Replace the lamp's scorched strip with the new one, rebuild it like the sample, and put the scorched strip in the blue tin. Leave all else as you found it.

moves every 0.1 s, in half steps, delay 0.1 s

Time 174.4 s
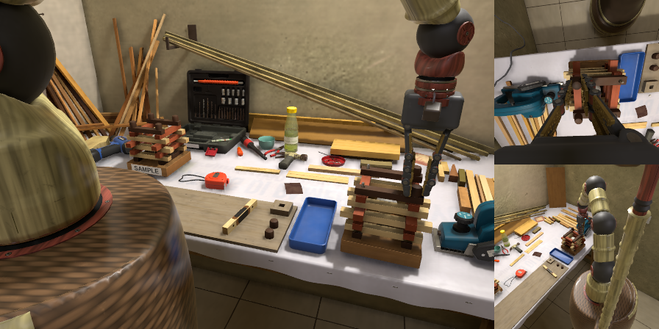C524 R580581403500600499408500540020e508441374

hold
hold
hold
hold
hold
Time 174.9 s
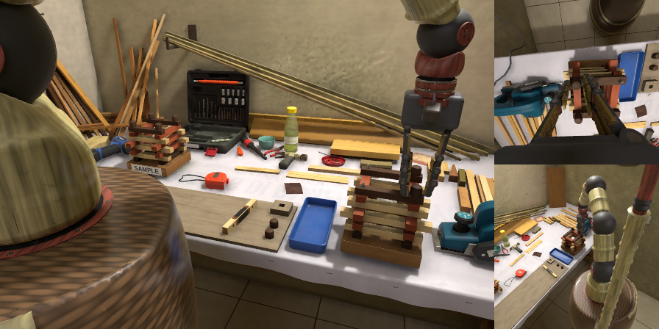C524 R580581403500600500408500540034e508440373

R498494498
R498486498
R498474498
R496460498
R490452499
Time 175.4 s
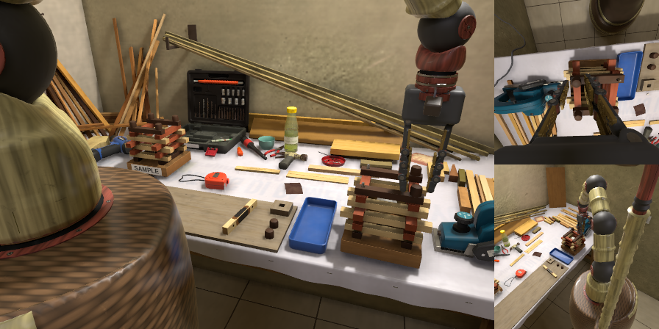C524 R580577403500600500408500540034e506438373

R476458503
R460472508
R439488516
R419494523500498500500
R403496526
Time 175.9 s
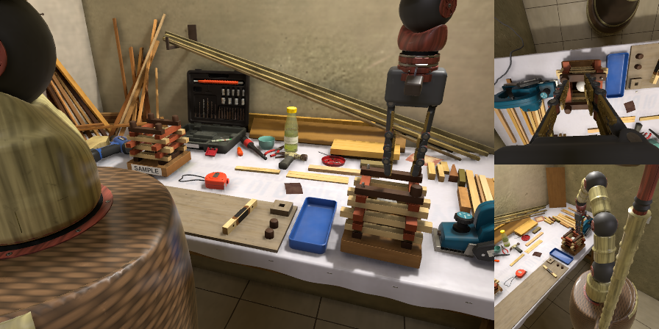C524 R568571407501600500408501540034e497430373

R397496526500496500500
R395498526
R398506528500498502500
R401522526500498502500
R405540526502498502500
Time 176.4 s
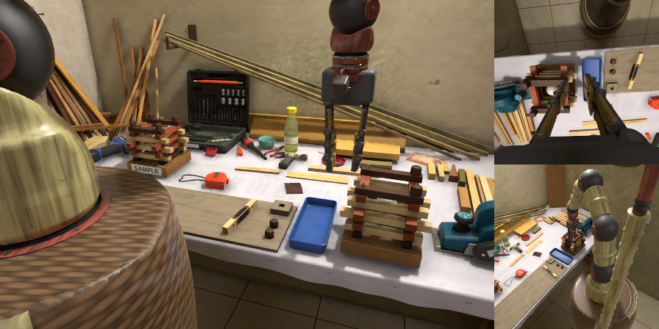C524 R541573415501600500407501537034e483424377

R411556523502498502500
R417564521
R423570521500498502500
R425574519
R431580516
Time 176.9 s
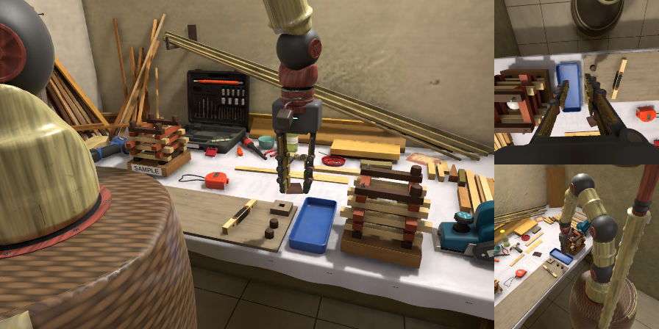C524 R519591421500600499407500536034e481430387

R441580516
R455574511
R470562506
R484540501
R494520498
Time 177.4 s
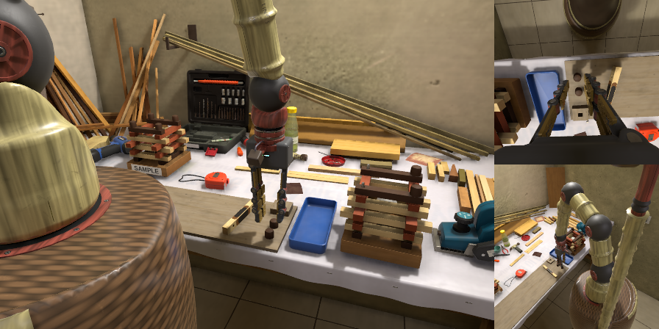C524 R509609424500600499407500536034e483442397

R498504498
hold
R498496498502500500500
hold
hold
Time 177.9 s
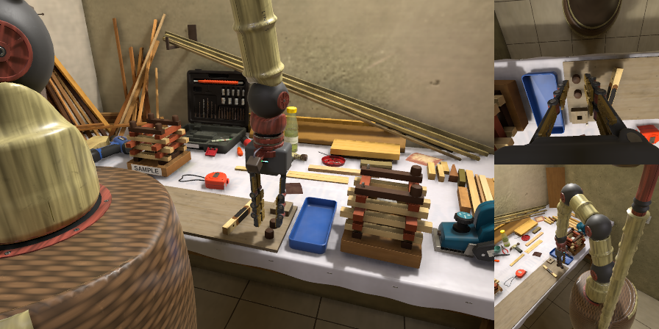C524 R509610424500600501407500536034e484443397

R500514498500498500500
R500532498498496500500
R498538498
R500528500
R498514498
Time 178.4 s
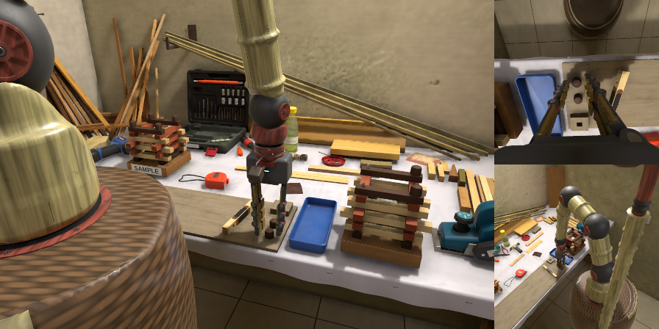C524 R510618424500600499406500534034e486449400

hold
hold
R498496498502500500466
hold
hold
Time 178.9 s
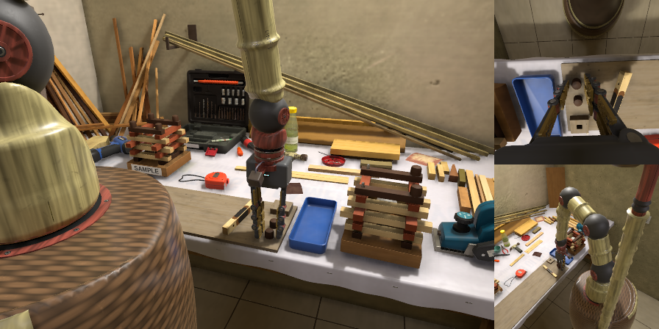C524 R509618424500600500406500534034e487449400

hold
hold
hold
hold
hold
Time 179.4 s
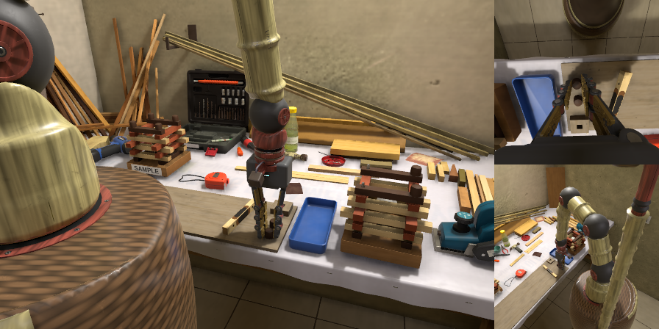C524 R509618424500600500406500534021e487449400

hold
hold
hold
R498496498
hold
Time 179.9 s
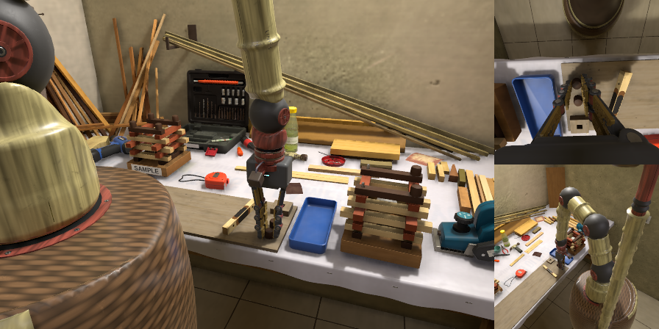C524 R509618424500600500406500534020e487449400

hold
R498488498
R498474498
R502446498
R506422498
R522406505498502500500
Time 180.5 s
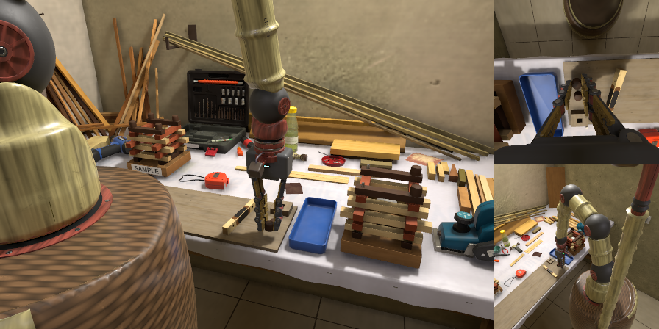C524 R510609424500600501406500534020e483441396

R539404508498502500500
R557408511498502500500
R569416514500504500500
R575420515
R577422515500502500500
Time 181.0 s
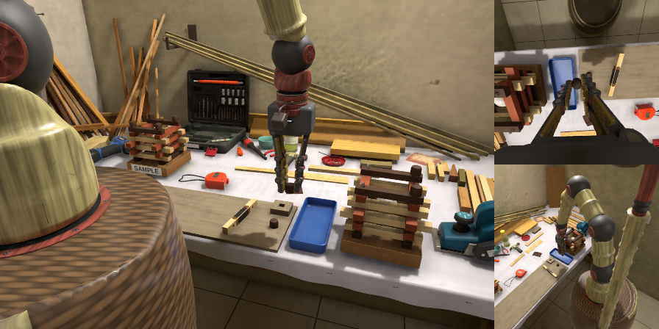C524 R525586427500600500407500537020e482430387

R579426515498502498500
R583434515498504498500
R589450517
R595468518500504500500
R595492518
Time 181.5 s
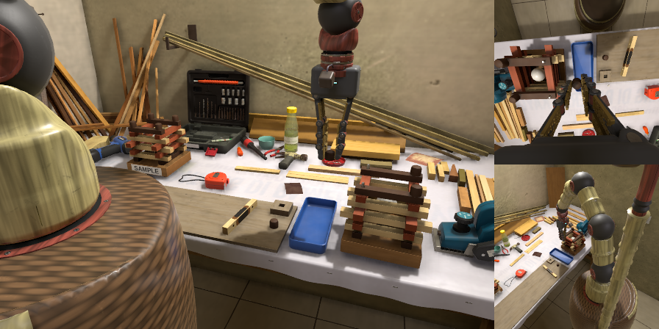C524 R546572432500600499408500539020e486428385

R587508517
R567518512
R549518509502502496500
R528514504
R514504501
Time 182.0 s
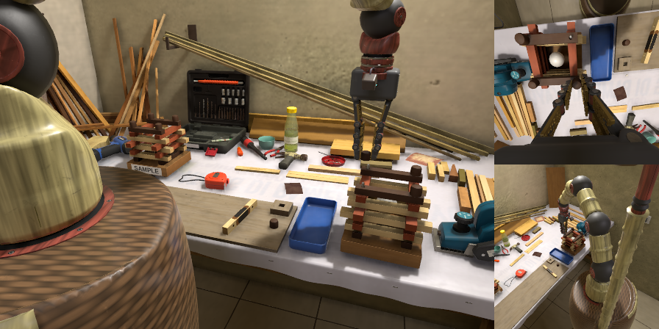C524 R567576436500600499409500541020e499440389

R504498500
hold
hold
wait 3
R496500498
R496504498500500502500
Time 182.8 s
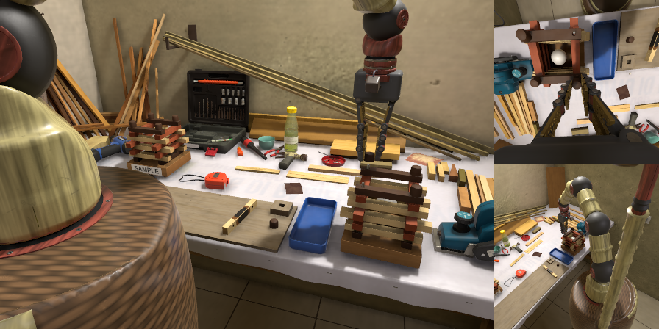C524 R568576436501600500409501541020e500440389

R498508496
R500508496
R498506498
R496504498
R496502498
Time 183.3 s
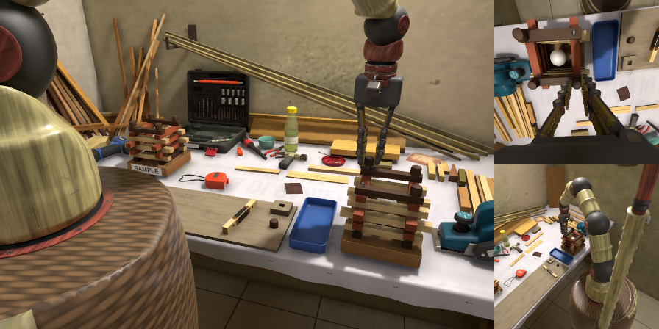C524 R568579436499600500409500540020e501442390

hold
hold
hold
R498498498
R498502498
R498508498
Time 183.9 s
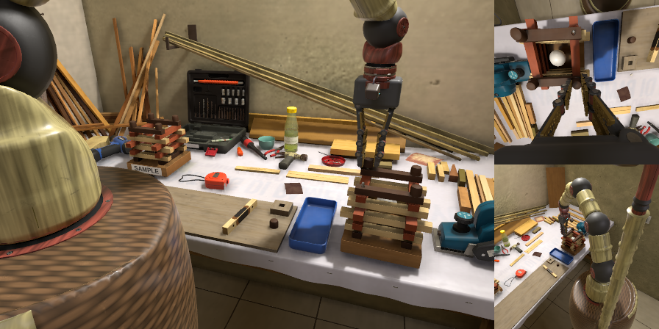C524 R567580436500600500409500540020e501443390

R498510498
R498510498
R496512500
R498518500
R498522500
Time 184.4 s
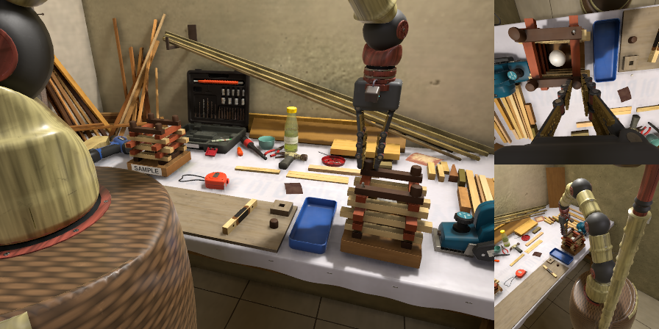C524 R568581436500600500409500540020e502444391

R500498500
R498498500
hold
hold
hold
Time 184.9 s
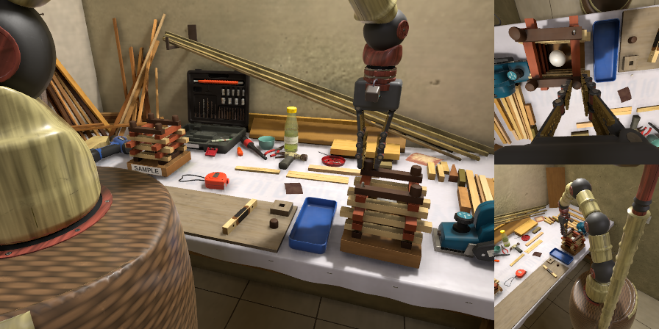C524 R568581436499600499409500541020e502443391

hold
R498496498
hold
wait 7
R498496498500500500514
hold
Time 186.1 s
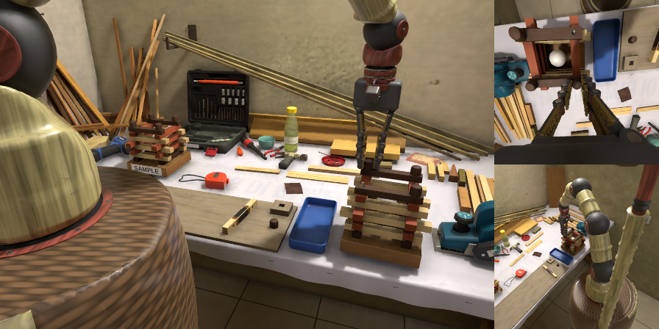C524 R568581436500600499409500540020e502443390

hold
hold
hold
hold
R496492496
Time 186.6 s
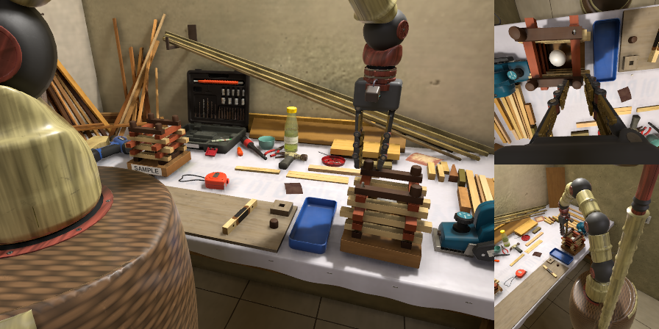C524 R568581436500600499409500540034e502443390

R496486498
R496472498502500500500
R494456498
R486450497
R470460496500498500500
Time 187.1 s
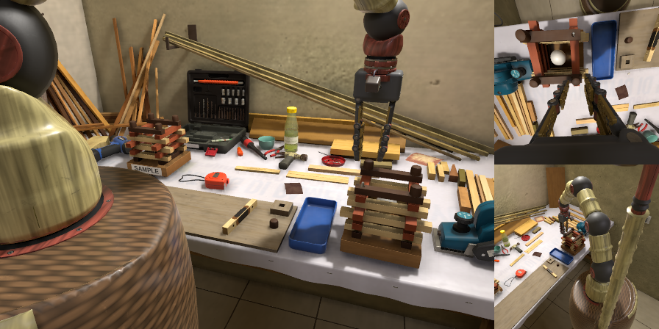C524 R566574436500600500409499540034e498438388

R450476497
R426490496500498500500
R408504496500496500500
R397520494500496500500
R399536494500496500500
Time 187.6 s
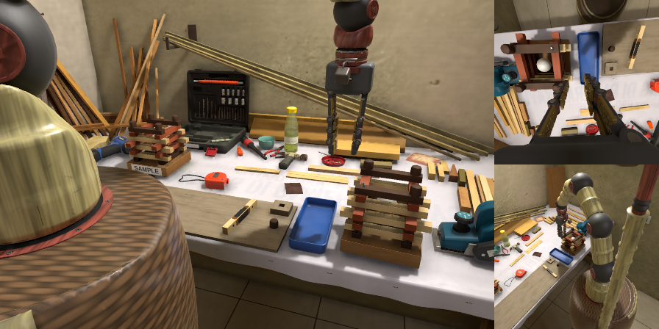C524 R547573436500600500407500538034e487430387

R405554494
R412568495500498502500
R418574495
R422576495502498500500
R426580494
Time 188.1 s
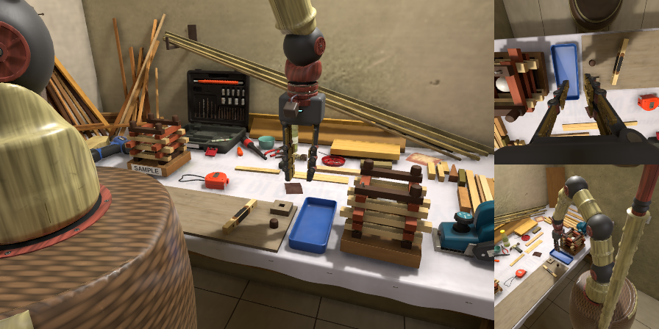C524 R526589435500600500407500536034e483433392

R436580496502498500500
R452576495
R468562496
R484538497
R494518498
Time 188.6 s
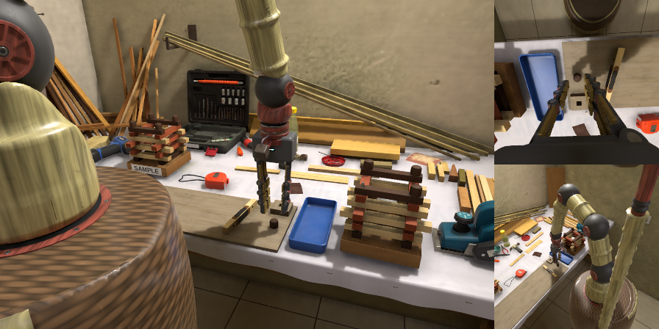C524 R513610434500600501406500535034e483445401

hold
hold
hold
R498512498498498500500
R498530498
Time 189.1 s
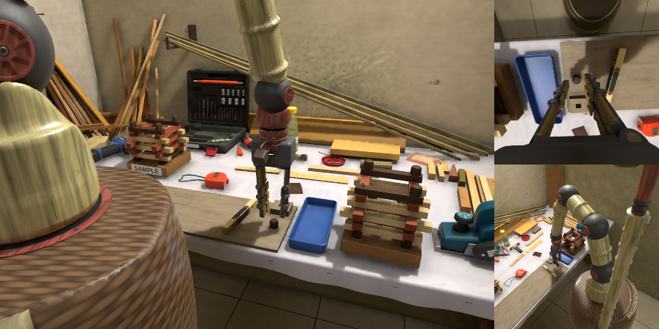C524 R513611434500600501406500535034e484445401

R498536496
R500526498500500500500
R500512498
hold
hold
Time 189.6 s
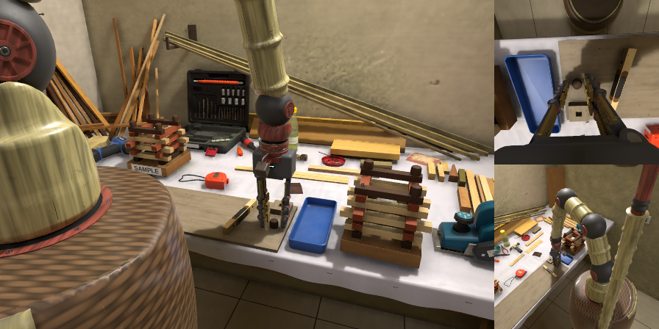C524 R513618434500600500406500534034e486452404

R496496498500500500466
hold
hold
hold
hold
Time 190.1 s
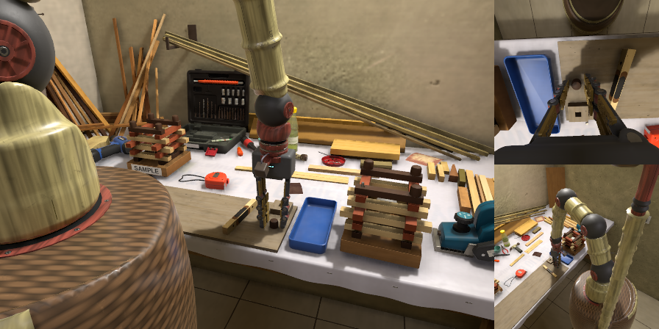C524 R513618434500600500406500534030e486452404

hold
hold
hold
hold
hold
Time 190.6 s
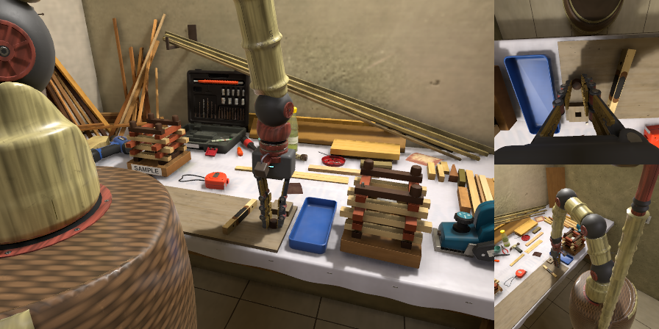C524 R513618434500600500406500534020e486452404

hold
hold
R498486498
R500472498
R502444496
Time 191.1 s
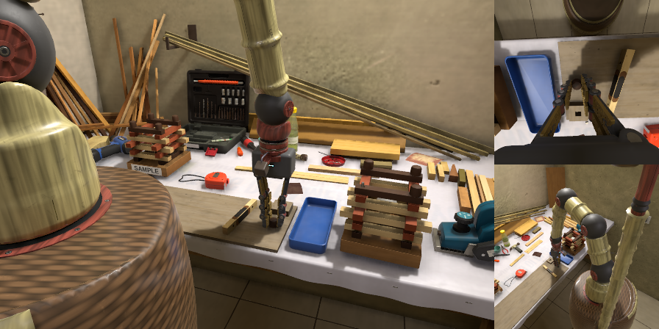C524 R513616434500600500406500534020e486450404

R508420494
R521404487500502500500
R537404480
R554408473500504502500
R564414468
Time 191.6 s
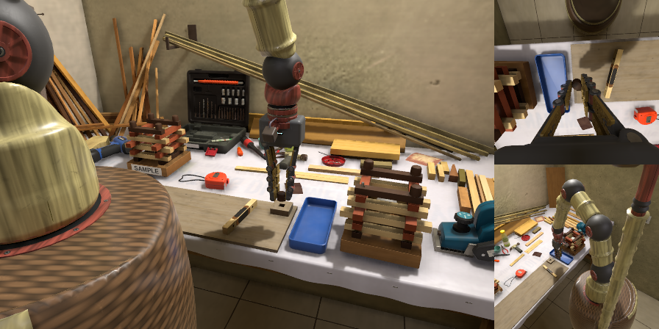C524 R520593430500600501407500536020e482434392

R570420464498504500500
R572424462
R576428461498504498500
R580436459
R582458459500502500500
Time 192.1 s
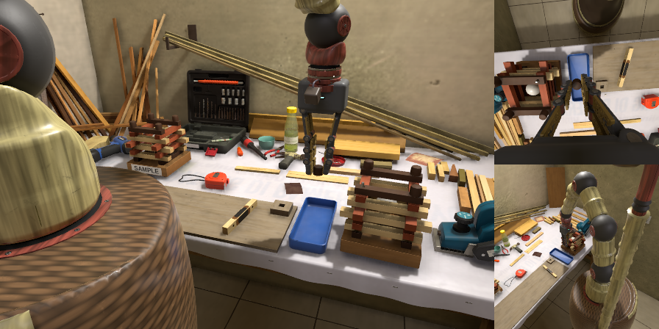C524 R540574421500600500408500539020e484426380

R580484459500502500500
R568506466
R550516473500502498500
R529514484
R513506489
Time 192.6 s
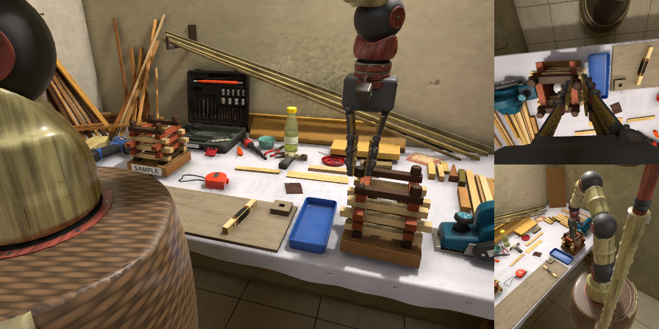C524 R557576413499600501408499540020e493430377

hold
hold
hold
hold
hold
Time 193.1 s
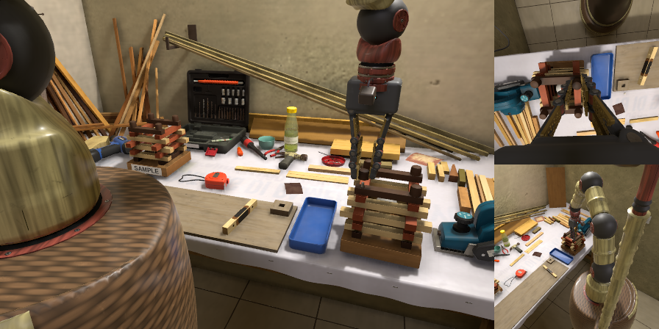C524 R557576413500600500408500540020e494430377

hold
hold
R498500498498500498500
R498504498
R498508500
R498508498
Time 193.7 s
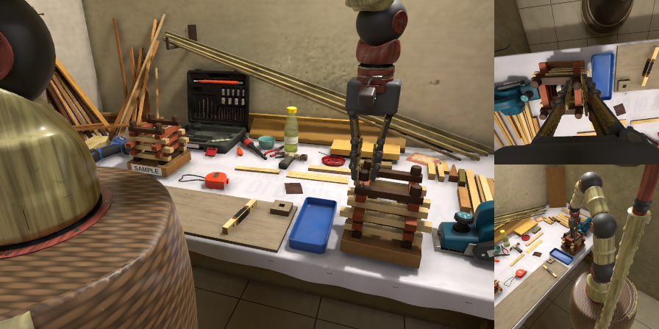C524 R557577413500600499408500540020e494431378

R498508498
R498506496
hold
R498498498
hold
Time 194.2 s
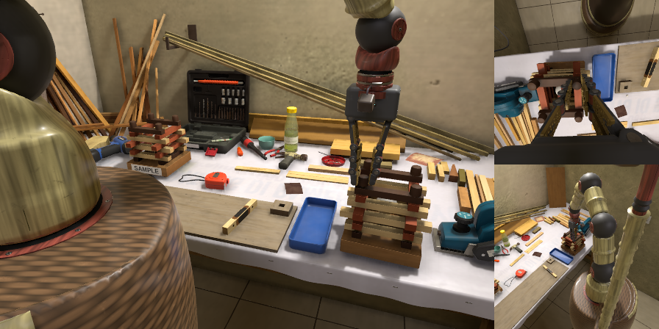C524 R557579413500600499408500540020e495432378

hold
R498498498
R498502498
R498506498
R498508498
R498508498
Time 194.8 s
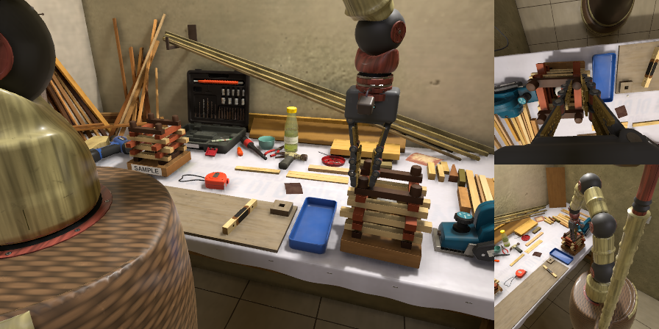C524 R557580413500600499408500540020e496433378

R498512498
R498518498
R500520498
R500498500
hold
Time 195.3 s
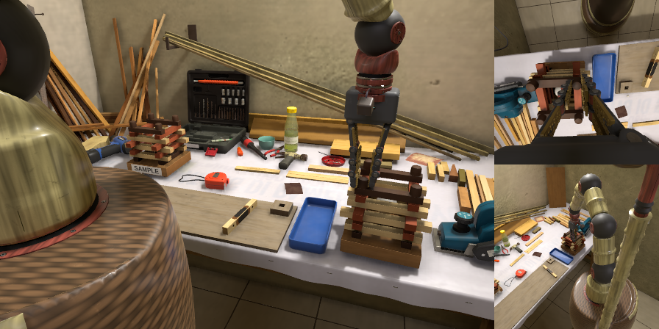C524 R557581413500600499408500540020e496434379

hold
hold
hold
hold
R498496498500500500500
hold
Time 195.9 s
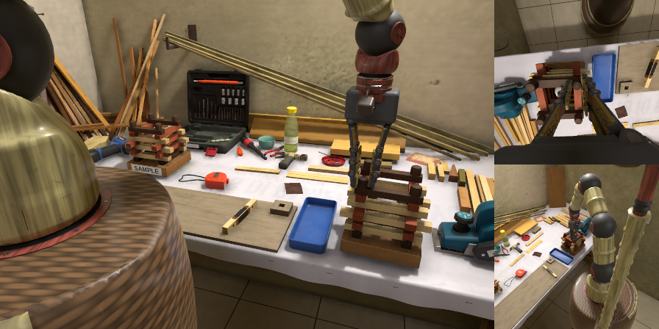C524 R557581413500600499408500540020e496433379

hold
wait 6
R498496498500500500514
hold
hold
hold
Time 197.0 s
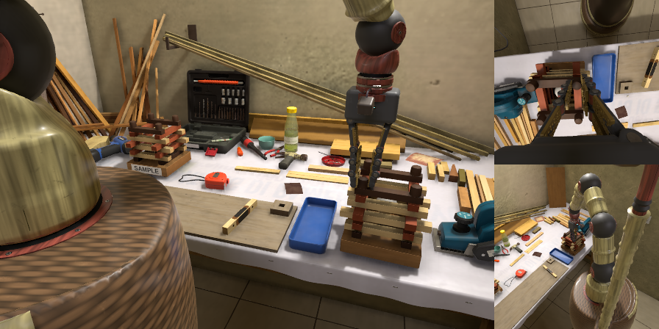C524 R557581413500600499408500540022e496433378

hold
hold
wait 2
R498494496
R498486498
R498474498502500498500
